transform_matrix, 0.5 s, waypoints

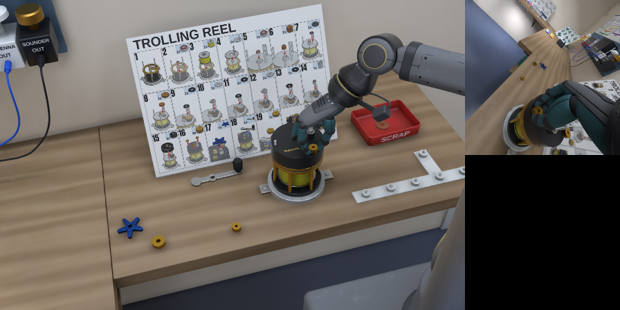R 447 74 963, 0 -1 -100, 17 98 -1, 11, tips 12 27 104, 20 51 106, 5 50 105. Base. Camera -220 350 1658, 70 -13 -70, -23 -97 -6
matrix: -0.985 0.175 0.000 0.447 0.175 0.985 -0.013 0.074 -0.002 -0.013 -1.000 0.963; gripper: 0.011; thumb: 0.012 0.027 0.104; index: 0.020 0.051 0.106; middle: 0.005 0.050 0.105
base: 0.000 0.000 0.000

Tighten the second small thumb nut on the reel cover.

matrix: -0.303 0.953 -0.003 0.447 0.953 0.303 -0.002 0.074 -0.001 -0.003 -1.000 0.963; gripper: 0.000; thumb: 0.014 0.042 0.100; index: 0.019 0.043 0.103; middle: 0.005 0.045 0.103
